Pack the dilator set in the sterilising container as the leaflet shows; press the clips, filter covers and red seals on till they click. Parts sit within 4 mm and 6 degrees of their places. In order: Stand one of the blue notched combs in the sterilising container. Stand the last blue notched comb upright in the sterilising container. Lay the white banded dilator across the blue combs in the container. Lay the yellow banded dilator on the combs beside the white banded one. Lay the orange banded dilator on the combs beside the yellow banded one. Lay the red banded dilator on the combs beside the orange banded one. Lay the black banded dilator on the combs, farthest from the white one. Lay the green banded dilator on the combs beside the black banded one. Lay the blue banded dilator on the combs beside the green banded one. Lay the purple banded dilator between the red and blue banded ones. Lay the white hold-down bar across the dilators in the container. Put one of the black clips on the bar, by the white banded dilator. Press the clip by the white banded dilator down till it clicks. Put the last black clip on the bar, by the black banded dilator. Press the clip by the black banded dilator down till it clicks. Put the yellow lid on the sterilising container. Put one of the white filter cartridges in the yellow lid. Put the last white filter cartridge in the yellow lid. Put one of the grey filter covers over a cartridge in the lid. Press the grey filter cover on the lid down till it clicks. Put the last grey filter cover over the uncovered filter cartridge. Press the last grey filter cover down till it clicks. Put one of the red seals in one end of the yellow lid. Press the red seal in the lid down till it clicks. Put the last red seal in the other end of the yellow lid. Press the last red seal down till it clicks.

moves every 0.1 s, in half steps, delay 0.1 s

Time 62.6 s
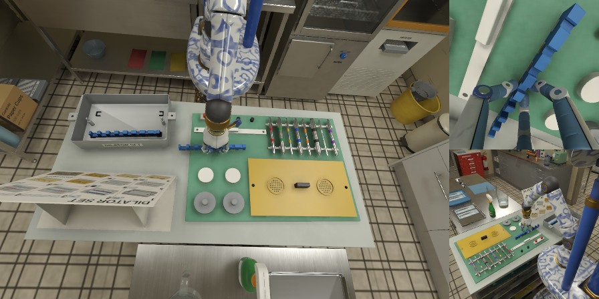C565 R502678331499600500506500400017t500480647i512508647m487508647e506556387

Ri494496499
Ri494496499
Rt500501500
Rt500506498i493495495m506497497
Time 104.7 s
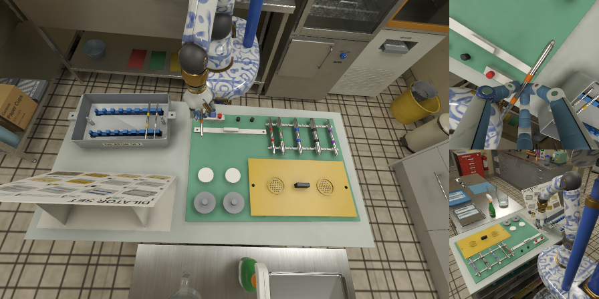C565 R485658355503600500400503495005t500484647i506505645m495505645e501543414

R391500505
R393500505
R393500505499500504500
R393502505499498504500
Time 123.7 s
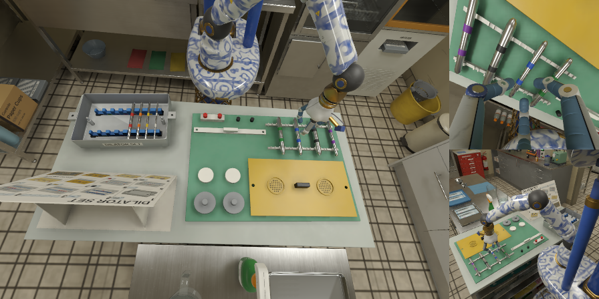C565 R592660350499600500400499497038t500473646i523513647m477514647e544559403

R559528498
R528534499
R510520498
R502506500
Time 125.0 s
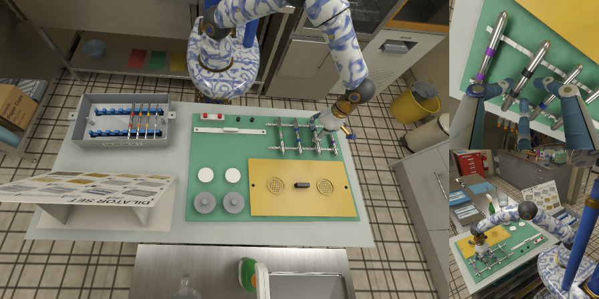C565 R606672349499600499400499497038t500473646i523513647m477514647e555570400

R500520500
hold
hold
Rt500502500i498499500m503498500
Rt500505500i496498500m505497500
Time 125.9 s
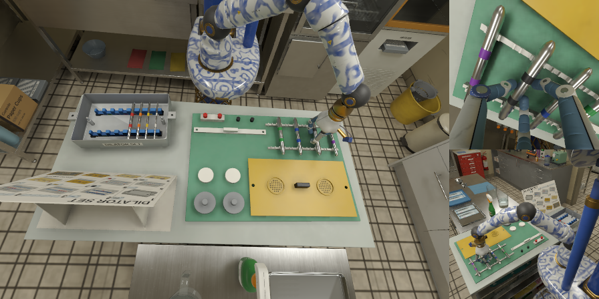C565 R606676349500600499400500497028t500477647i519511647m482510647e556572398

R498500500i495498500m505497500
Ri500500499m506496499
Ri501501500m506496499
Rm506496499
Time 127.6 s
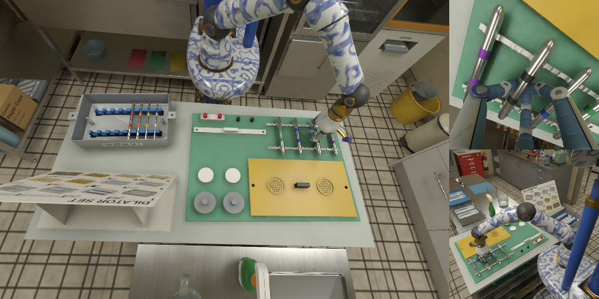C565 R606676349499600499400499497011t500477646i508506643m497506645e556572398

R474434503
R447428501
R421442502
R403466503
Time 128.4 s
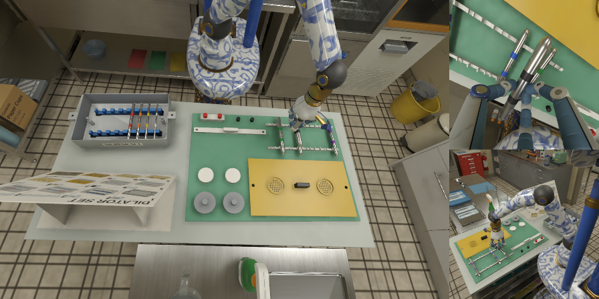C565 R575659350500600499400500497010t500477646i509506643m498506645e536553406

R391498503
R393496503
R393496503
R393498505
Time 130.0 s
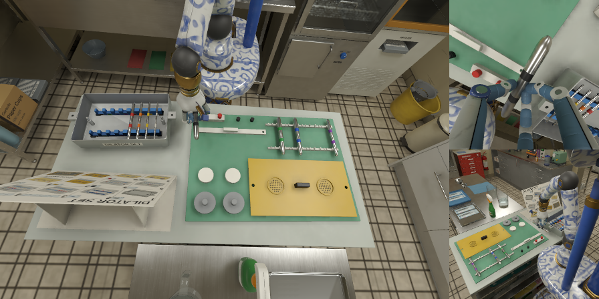C565 R478659353500600500400500494010t500477646i509506643m498506645e502543412

R394496501
R393496503
R393498503
R393498503
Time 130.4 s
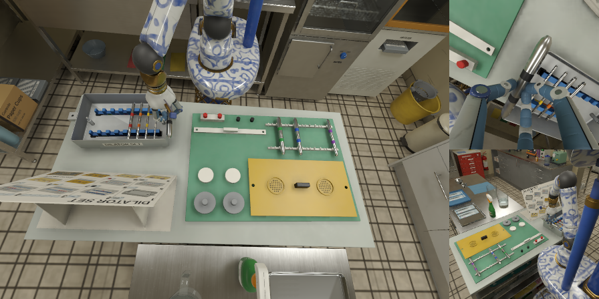C565 R454659354500600500400500494010t500477646i509506643m498506645e496546405

R393498503
R393498503498498502500
R395498503
R395498503
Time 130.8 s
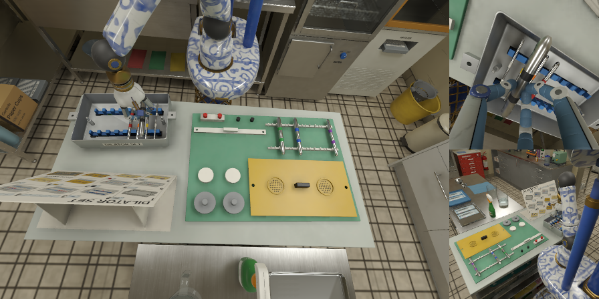C565 R430659355499600500400499493010t500477646i509506643m498506645e486551397

R393498503
R393498503
R393502505500498502500
R395508505
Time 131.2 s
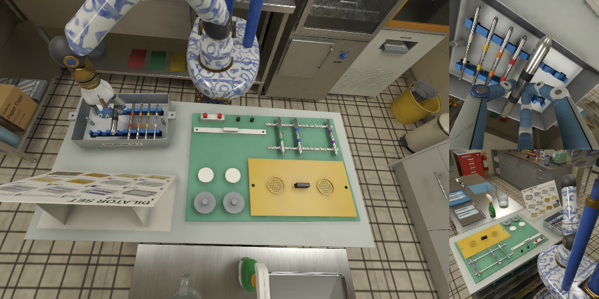C565 R406659356499600501400499493010t500477646i509506643m498506645e472559391

R403522503
R419534502
R451540501
R482538499
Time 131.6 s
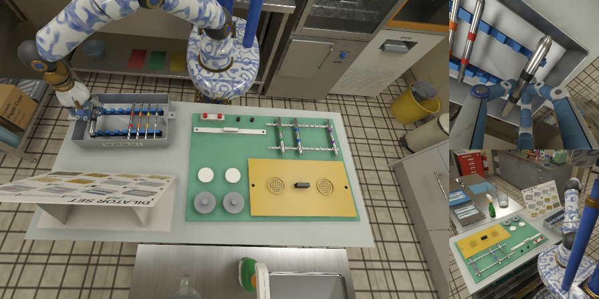C565 R386666356499600501400499492010t500477646i509506643m498506645e457572387

R498522498
R500504500498500500500
hold
hold
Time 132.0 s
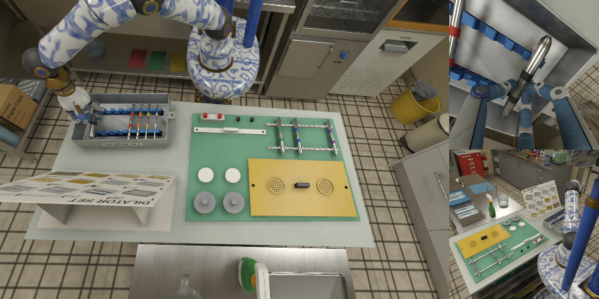C565 R385670356499600500400499492010t500477646i509506643m498506645e454575386

hold
hold
hold
R500508502502504500500
R500520502504508501500
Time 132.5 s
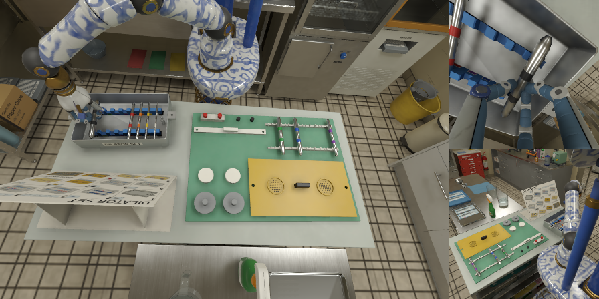C565 R385670356499600500400499492010t500477646i509506643m498506645e454575387

R502524500504510501500
R502518500502508502500
R500512500502506500500
hold
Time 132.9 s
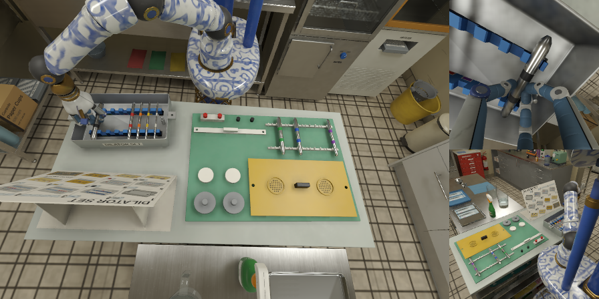C565 R385675357498600503400498499010t500477646i509506643m498505645e454578384

R498498500500500500500
hold
R500500500t500512495i491495495m510491492
Rt500504499i497498499m504497498
Rt500499500i501500500m499500500
Rt500499500i501501500m499501500
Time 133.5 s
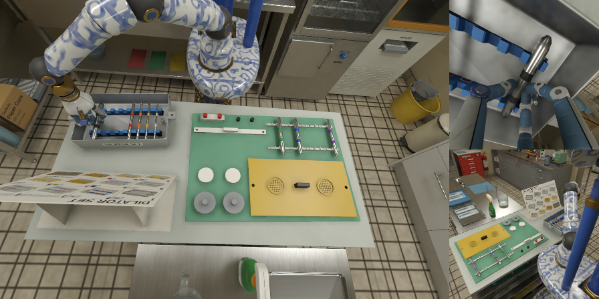C565 R385676357498600503400498499011t500477647i509505643m498506645e454578384

Rt500499500i501501500m498501500
Rt500498500i502502500m497501500
Rt500495499i506504500m492504500
Rt500494499i508505501m482508501
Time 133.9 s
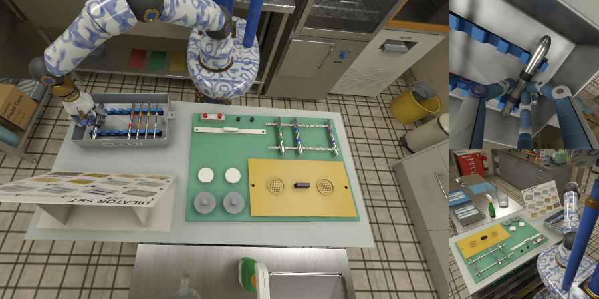C565 R385676356498600503400498499015t500474647i512507644m497506644e454578384

Rt500497500i508505503m477510502
Rt500501500i506504502m483506501
Rt500503500m494502501
Rt500504500i502501501m500499501
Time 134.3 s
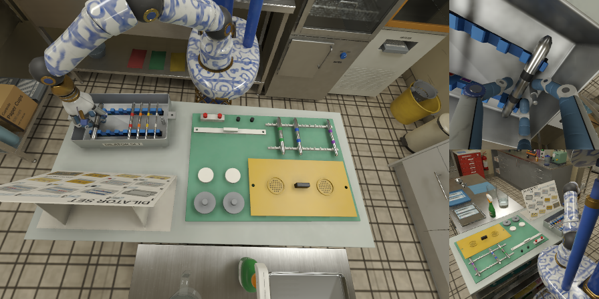C565 R385676357498600504400498499039t500470646i521512646m475515646e454579384

Rm502498501
hold
Ri501500500
R500496500
R500476500
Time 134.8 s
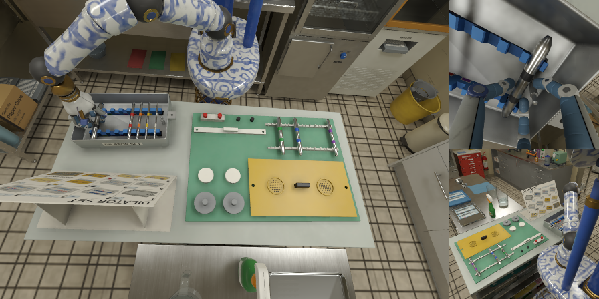C565 R385676357498600504400498499036t500474646i522513647m477513647e454578384

R504456501
R524442500
R550438497t500501500i499499500m502499500
R581454496i499500500m501500500
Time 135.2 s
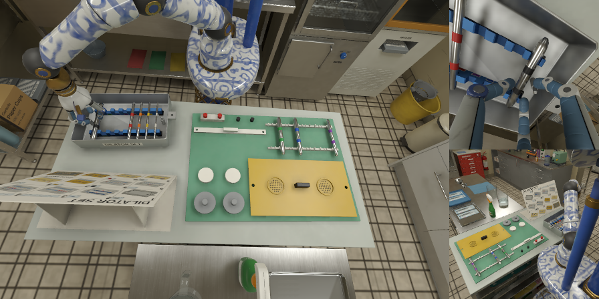C565 R387667357498600503400498499036t500474646i523513647m477513647e457573386

R599474496
R605486497
R605494495
R607498495
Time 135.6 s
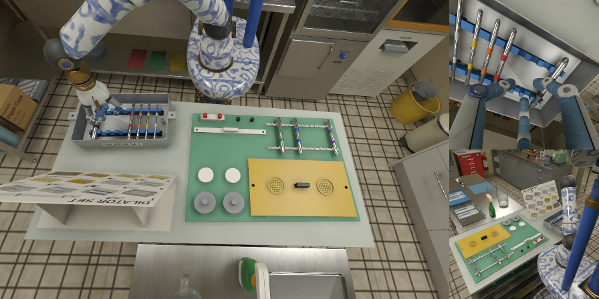C565 R407660356498600503400498499035t500475646i522513647m478513647e472561389

R607500495
R605500497500500498500
R605500497
R605498497
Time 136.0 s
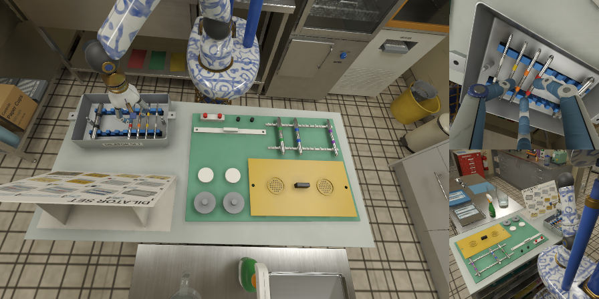C565 R431660355498600502400498499035t500475646i522513647m478513647e486552395

R607498495
R605500495
R605500497
R605500497500498498500
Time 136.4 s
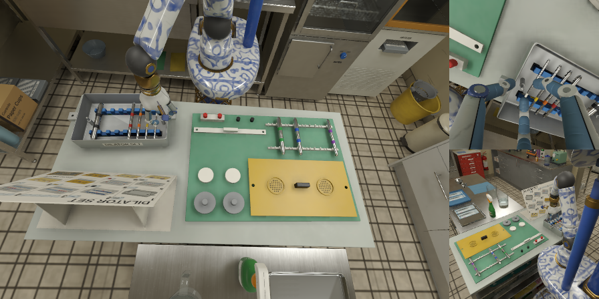C565 R455660354498600502400498499035t500475646i522513647m478513647e496547403

R603500496
R605498495
R607498495
R605500497
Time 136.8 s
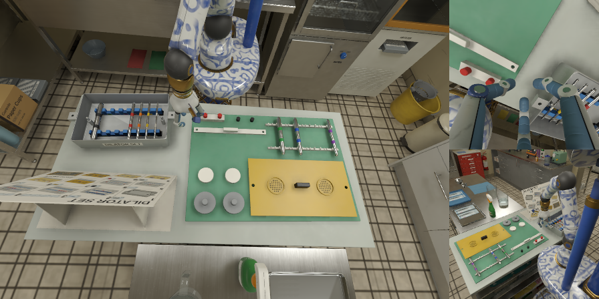C565 R478660353498600501400498498035t500475646i522513647m478513647e503544409

R603500498
R605498495
R603500496
R605500495
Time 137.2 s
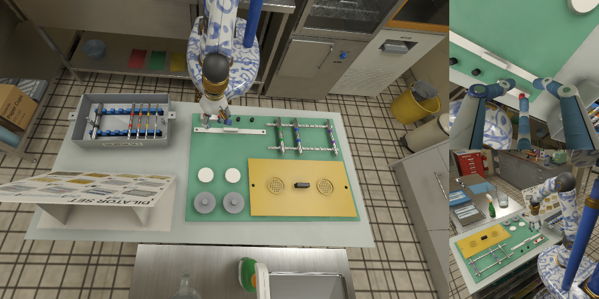C565 R502660352498600501400498498035t500475646i522513647m478513647e508544412

R605500497
R605500495498500498500
R603500496
R605498495
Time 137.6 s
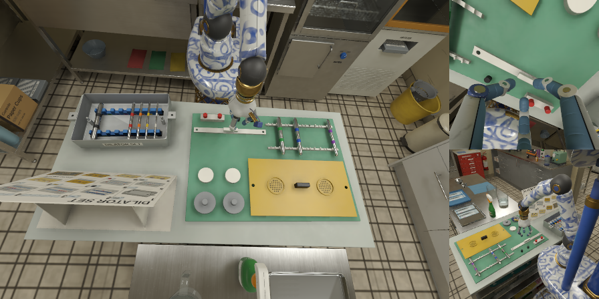C565 R526660351498600501400498498035t500475646i522513647m478513647e515545411

R605500495e547514492
R605502495500498498500
R605506497
R597514497
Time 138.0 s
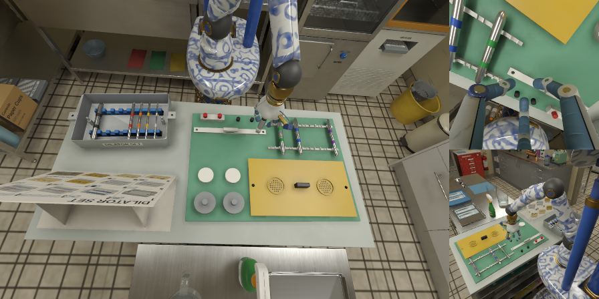C565 R550660349498600500400498498035t500475646i522513647m478513647e525548409

R585520497
R557528498
R528532499
R510520498
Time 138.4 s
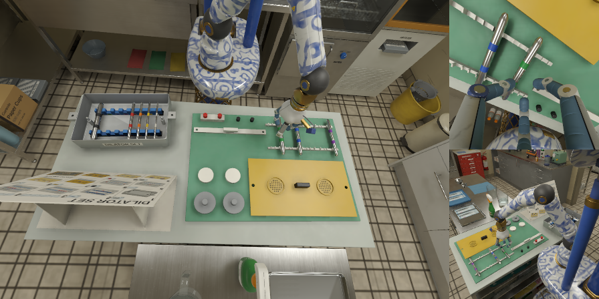C565 R568665349498600500400498498035t500475646i522513647m478513647e535553405

hold
R498500500
hold
hold
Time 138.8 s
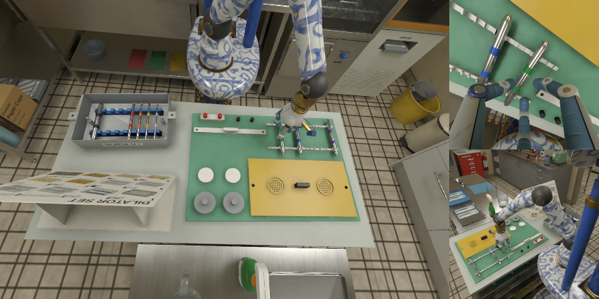C565 R569667349499600500400499498035t500475646i522513647m478513647e537555404

hold
hold
R498518500
R498536498498500500500
R500540498
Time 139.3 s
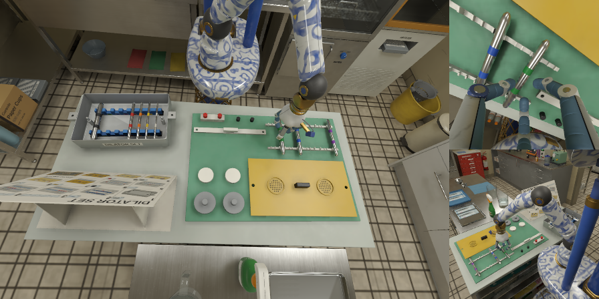C565 R569670349499600500400499498035t500475646i522513647m478513647e537555403

R500534500
R500520500
hold
hold
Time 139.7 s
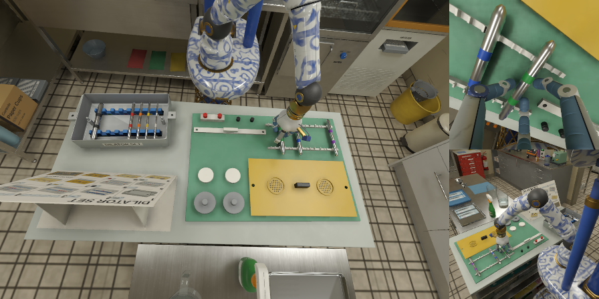C565 R569676348499600499400499498035t500475646i522513647m478513647e540558401

Rt500502500i498498500m503498500
Rt500505500i496497500m505497500
hold
Rt500505500i496498500m505497500
R498500500t500499500i496498500m505497500
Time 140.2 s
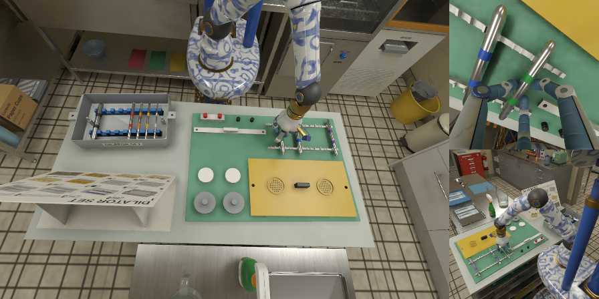C565 R569676348499600499400499498026t500478647i519510647m482510647e540558401

R498500500t500499500i496498500m505497500
Ri495497500m505497500
Ri495497500m506496500
Ri495497500m506496499
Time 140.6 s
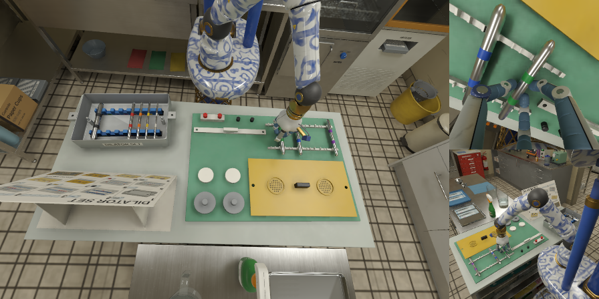C565 R569676348499600499400499498021t500477647i514508647m487508648e540558401

Ri500500499m507495499
Rm507495498
hold
Rt500507498i492495497m508494495
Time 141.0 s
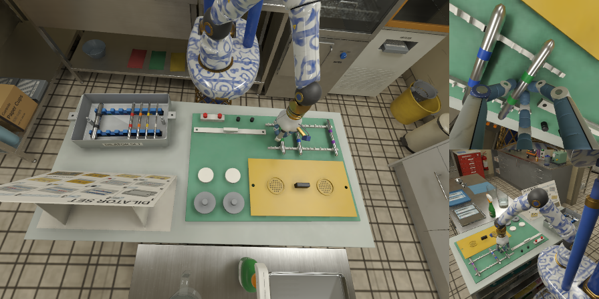C565 R569676349499600499400499498017t500476647i513508646m492507648e540558401

Rt500513495i485491493m513490490
Rt500517492i481489489m518487486
Ri486490491m515487488
Ri488490492
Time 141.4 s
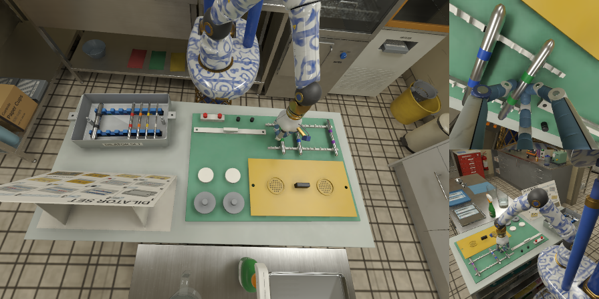C565 R569676348499600499400499498009t500478647i507506645m495506646e540558401

hold
Rt500516493
R500496500
R500478500
R498454500
R482432501m514486489
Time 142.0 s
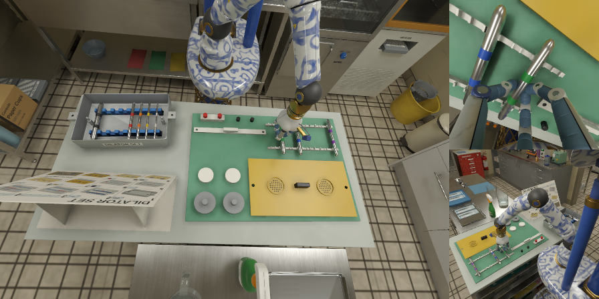C565 R569675348499600499400499498009t500478647i507506645m495506646e539557402

R464420502
R436432503501500504500
R413452503501500506500
R403470503501500506500i489490492m513486489
